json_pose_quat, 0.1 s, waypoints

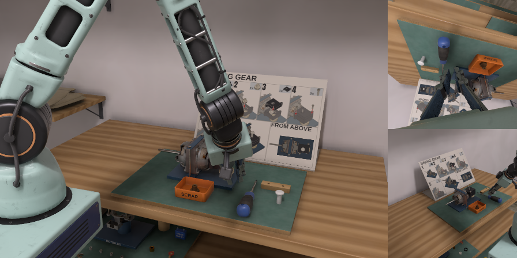R 403 -299 97, 60 1 -80, -34 91 -24, 13. Base. Camera -453 -464 533, 90 29 -34, 30 -95 0
{"arm": {"position": [0.403, -0.299, 0.097], "rotation": [0.307, -0.203, 0.928, -0.063], "gripper": 0.013}, "base": [0.000, 0.000, 0.000]}

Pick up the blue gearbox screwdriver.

{"arm": {"position": [0.376, -0.324, 0.083], "rotation": [0.391, -0.066, 0.918, -0.027], "gripper": 0.014}}
